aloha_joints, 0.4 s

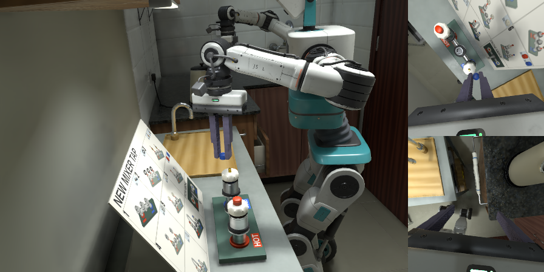R joints 120 53 -97 109 -67 100 -123, 400 -241 1070, 0 0 -100, 0 -100 0, 128. L joints 77 96 -60 105 96 -106 88, 324 520 1006, 0 -1 -100, 98 -21 1, 18. Torso joints 343. Base. Camera 188 1274 1367, 22 -90 -37, -98 -20 -9
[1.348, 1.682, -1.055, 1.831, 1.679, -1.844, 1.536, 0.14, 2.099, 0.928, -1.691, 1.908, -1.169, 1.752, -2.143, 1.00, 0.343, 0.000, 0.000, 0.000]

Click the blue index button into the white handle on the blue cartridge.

[1.420, 1.736, -1.136, 1.797, 1.662, -1.842, 1.444, 0.07, 2.100, 0.927, -1.691, 1.907, -1.169, 1.753, -2.143, 1.00, 0.342, 0.000, 0.000, 0.000]
